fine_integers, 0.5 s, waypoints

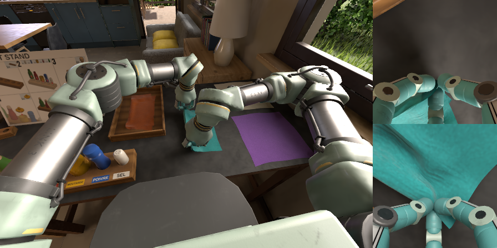R 393 -87 41, 22 15 -96, -97 5 -22, 3, tips 0 -11 147, 8 3 146, -8 3 146. L 608 -90 41, 29 5 -96, 96 -2 29, 4, tips 0 12 147, 8 -4 146, -8 -4 146. Base. Head -10 48. Camera 104 -15 485, 65 -11 -75, -17 -98 0
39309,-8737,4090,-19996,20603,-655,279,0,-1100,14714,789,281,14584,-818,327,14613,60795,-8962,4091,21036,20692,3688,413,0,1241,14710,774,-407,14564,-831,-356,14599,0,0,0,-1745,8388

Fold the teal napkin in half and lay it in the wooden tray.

39282,-5244,2672,-19782,20483,-188,0,0,-936,14646,418,248,14420,-421,205,14435,60866,-5423,2701,21655,20987,4712,0,0,1213,14698,391,-262,14383,-371,-245,14388,4,6,0,-1761,8389
